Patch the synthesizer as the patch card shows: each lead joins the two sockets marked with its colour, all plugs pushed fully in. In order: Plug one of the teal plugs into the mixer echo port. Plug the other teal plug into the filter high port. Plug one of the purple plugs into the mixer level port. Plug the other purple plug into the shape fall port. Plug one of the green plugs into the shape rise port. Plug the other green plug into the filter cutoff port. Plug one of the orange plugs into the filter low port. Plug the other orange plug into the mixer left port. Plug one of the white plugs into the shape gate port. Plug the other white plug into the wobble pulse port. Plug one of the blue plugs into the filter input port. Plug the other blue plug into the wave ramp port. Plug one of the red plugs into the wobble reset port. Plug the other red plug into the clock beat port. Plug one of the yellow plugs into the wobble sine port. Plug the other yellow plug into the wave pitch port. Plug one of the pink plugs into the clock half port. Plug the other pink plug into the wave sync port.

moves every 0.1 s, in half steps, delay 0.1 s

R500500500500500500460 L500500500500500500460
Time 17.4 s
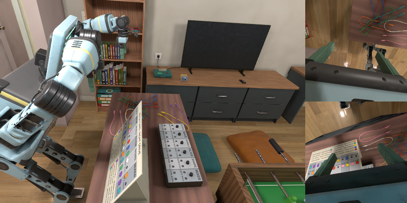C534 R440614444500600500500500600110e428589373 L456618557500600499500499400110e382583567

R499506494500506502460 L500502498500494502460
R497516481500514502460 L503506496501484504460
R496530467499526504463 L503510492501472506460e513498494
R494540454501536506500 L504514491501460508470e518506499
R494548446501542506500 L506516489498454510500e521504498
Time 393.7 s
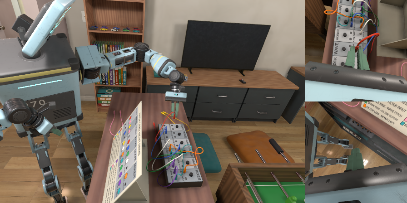C534 R407654400533585541578500438000e328621332 L540659442499573432400500501008e489605533

L520554420482494498500
L512564437488496499500
L506564454494498499500
L503554470498498500500
L500540482
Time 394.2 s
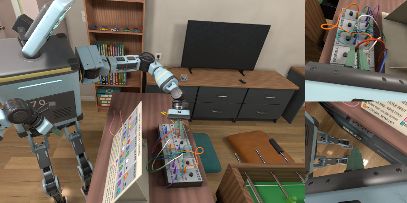C534 R408654400533585541578500438000e328621332 L544675424502564423400500497008e496615522

L500522492
hold
hold
hold
hold
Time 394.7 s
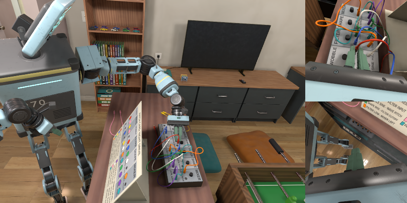C534 R407654400533585541578500438000e328621332 L544679422502564423400500497008e496616520

L500500500
L500504500
L500508500498500500500
L500510500
L502512500
L500512500
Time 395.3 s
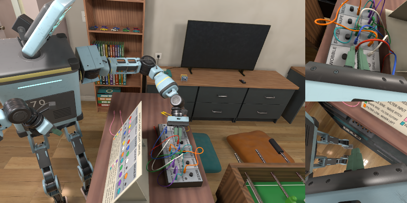C534 R407654400533585541578500438000e328621332 L544680422502564423400500497008e496617520

L500512500
L500514500
L500518500
L500518498
L500522500
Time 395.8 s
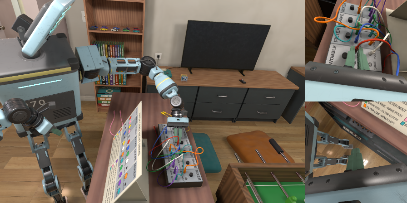C534 R407654400533585541578500438000e328621332 L544682422503563422400500497008e497618520

L500522498
L500502498
L500500498
hold
hold
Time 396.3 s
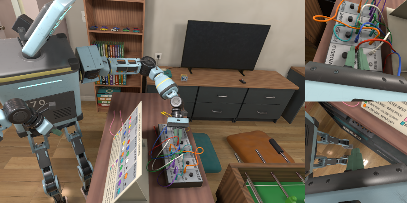C534 R408654400533585541578500438000e328621332 L544683422502564423400500497008e497618520

hold
hold
L500504498
L500506498
hold
hold
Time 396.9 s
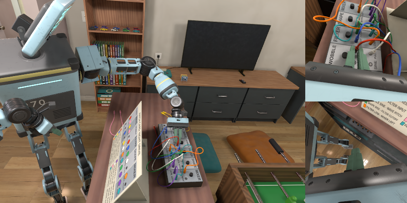C534 R407654400533585541578500438000e328621332 L544683422502563423400500497008e497618520

L500512500502500500500
L500518500
L500522502504500499500
L500528502
hold
L502528502
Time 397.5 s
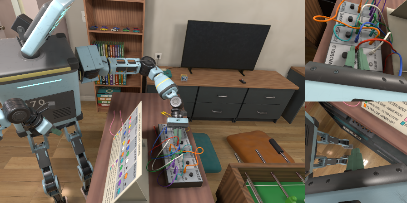C534 R407654400533585541578500438000e328621332 L544683422503563422400501497008e497618519

hold
hold
R504500499 L499530504
L501536504
L501540504
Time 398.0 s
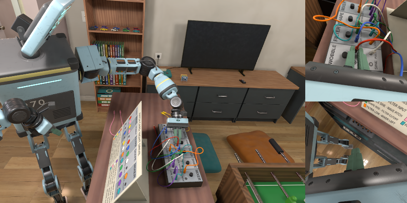C534 R407654400533585541578500438000e328621332 L544683422503562422400501497009e497618519

L501542506
L501540506
hold
L501538506508500502500
hold
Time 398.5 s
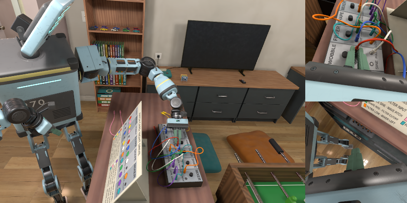C534 R407654400533585541578500438000e328621332 L544684422503562421400501497009e497619519

hold
L501524506
L499514506510500502510
L501512504508500502508
hold
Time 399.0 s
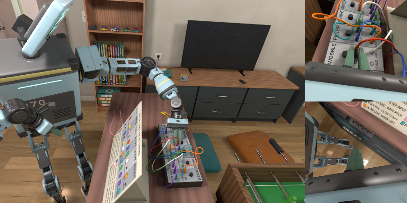C534 R407654400533585541578500438000e328621332 L544685423502564423400500497017e497619519

L502504502
L502504502502500498500
hold
hold
hold
hold
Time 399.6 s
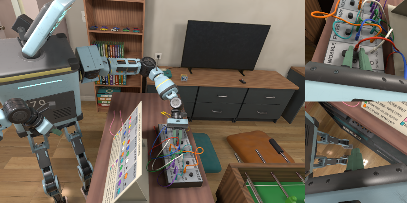C534 R407654400533585541578500438000e328621332 L544685423502564424400500497016e497618519

hold
L502486511504500501500
L501464523510500502500
L500438535514498501500
L499422543516500500500
L498418545516500500500
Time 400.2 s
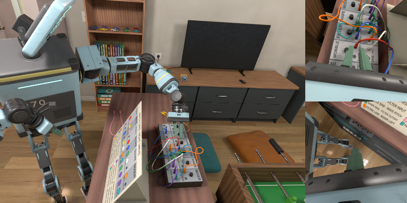C534 R408654400533585541578500438000e328621332 L544672430502571430400500497017e494612525

L497426540516500502500
L499442531514500501500
L499460522510500500500
L500480510
L501494504502500500500
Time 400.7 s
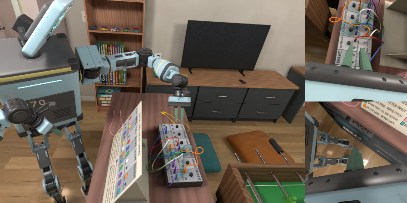C534 R408654400533585541578500438000e328621332 L543658437502578438400500497017e492607529

L500502500
hold
hold
hold
L488502516510500500519
L475502531522502501500
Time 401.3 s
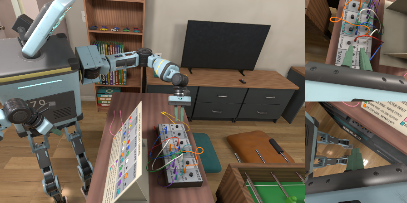C534 R408654400533585541578500438000e328621332 L543658438502579439400500497017e491607530

L460502551534502502500
L451504565547500502500
L445502574553500502500e488492516
L442500577555502500500
L447498574551502501500
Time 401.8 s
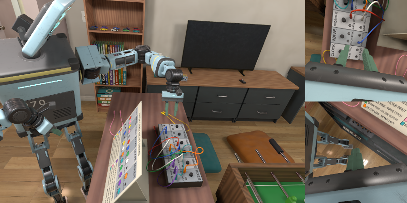C534 R407654400533585541578500438000e328621332 L532659452501595469400500498036e489604533

L453500565547500502500
L462498551536500502500
L473498537526502502500
L485500519514502501500
hold
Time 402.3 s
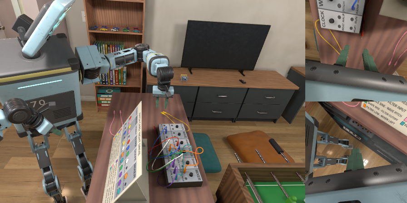C534 R407654400533585541578500438000e328621332 L521658468500600507400500499036e488602534

hold
L500500500
L500502500500500500484
L496514501502498500500
L492528500502494500500
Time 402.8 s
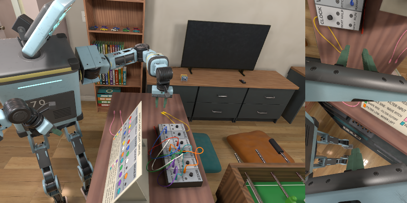C534 R407654400533585541578500438000e328621332 L520659468500600509400500499026e488602534

L488544499504492501500
L484556500506490501500
L482564500506490501500
L482568500506488499500
L482570500504490499500
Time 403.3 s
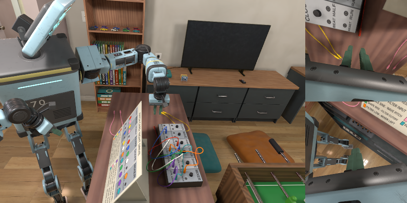C534 R407654400533585541578500438000e328621332 L515675469498599514401500489020e490604532

L484568498504492501500
L490564500502494500500
L496558499
L500544500
L500530500500500500500
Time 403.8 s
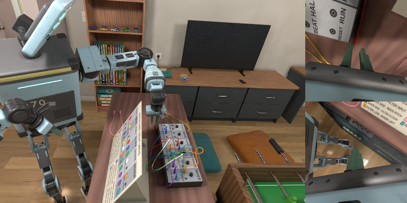C534 R408654400533585541578500438000e328621332 L513690468497599516401500485020e492608529

L500516502
L500506500
hold
hold
L500506500500500500495
L500512498
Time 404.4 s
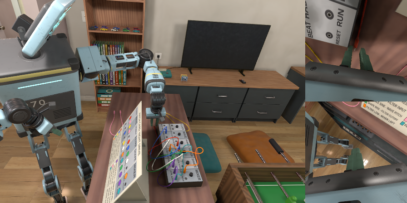C534 R408654400533585541578500438000e328621332 L513694469497599516401500484020e492609528

L497516497502502498500
L491516494506502499500
L484508490512500503500
L477508485518500504500
L476508480521498505500
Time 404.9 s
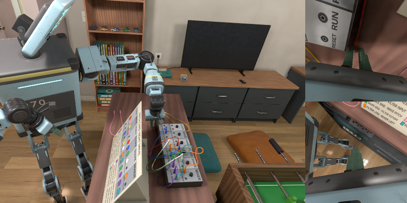C534 R407654400533585541578500438000e328621332 L510695468497597523401501485015e495614524

L480508479523496507511
L489508485521496507500
L498504489515496505500
L503502495513496505500
L505500495513498505500
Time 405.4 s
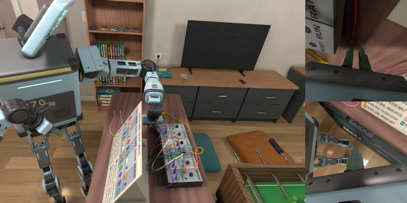C534 R407654400533585541578500438000e328621332 L507695465493591541402501481014e498623515

hold
hold
hold
L498500498500500500500
hold
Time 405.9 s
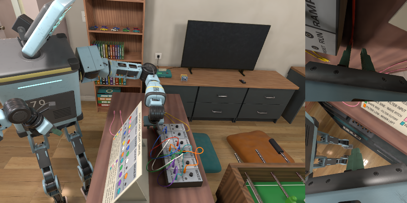C534 R407654400533585541578500438000e328621332 L508695464491588546402500480026e499625512

hold
hold
hold
hold
L502496500498500500493
